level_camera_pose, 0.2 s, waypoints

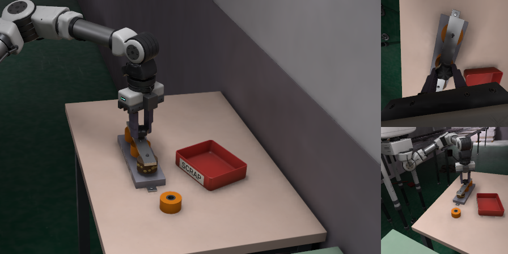R -83 786 1409, 1 100 0, 72 -1 69, 33. Camera 882, 3 48 88, 100 -5 0
R479697602501600500572499569033

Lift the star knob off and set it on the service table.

R479694603501600500572499569000
